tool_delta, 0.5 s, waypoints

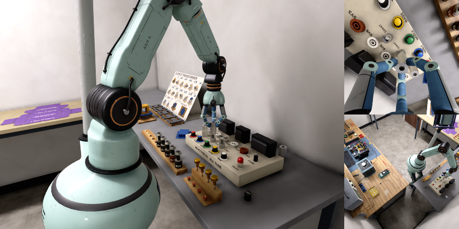R 165 350 846, 0 100 -4, -74 2 67, 21, tips 0 -19 146, 17 9 146, -15 9 146. Base. Camera 493, -2 33 94, 100 5 0

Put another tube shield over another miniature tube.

R499501524500500500486t500515493i480490489m518489489 B500500500
